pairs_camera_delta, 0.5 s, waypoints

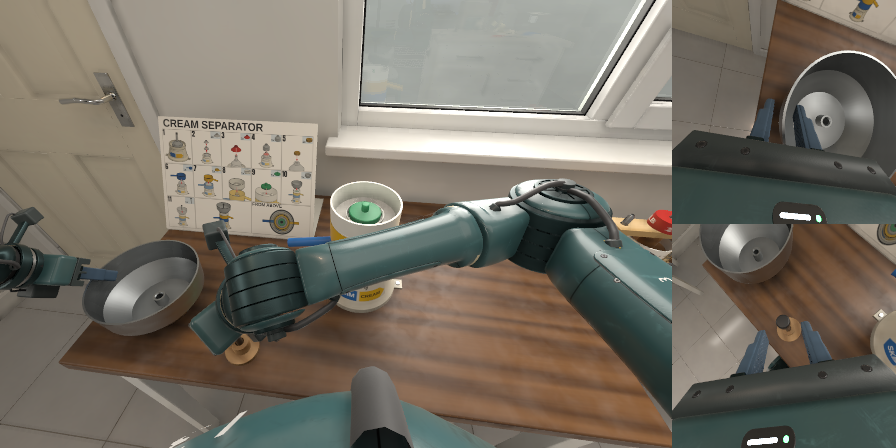R -155 132 405, -46 37 81, 61 -53 59, 46. L -471 103 545, 15 27 95, 99 2 -16, 27. Base. Camera 532, 0 -74 -67

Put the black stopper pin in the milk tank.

R: position x=+0 y=+0 z=+0 | L: position x=+2 y=+2 z=+7 rotation rx=+0.1 ry=-0.4 rz=+0.4 grip=-27 | base forward=+0 left=+0 turn_left=+0.0
